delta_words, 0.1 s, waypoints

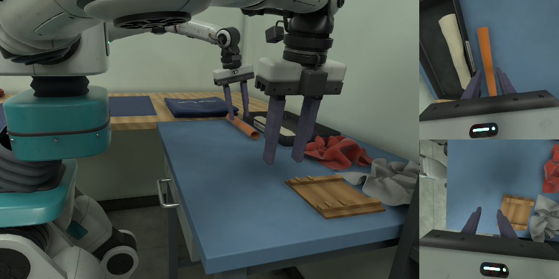R 137 176 460, -4 99 14, 97 0 26, 46. L 110 215 949, 20 98 6, -94 21 -25, 44. Base. Camera 1087, 1 31 95, 100 -3 0

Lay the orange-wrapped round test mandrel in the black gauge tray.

R left 1 away 1 tipaway 0 L right 3 down 13 away 1 tipaway 0
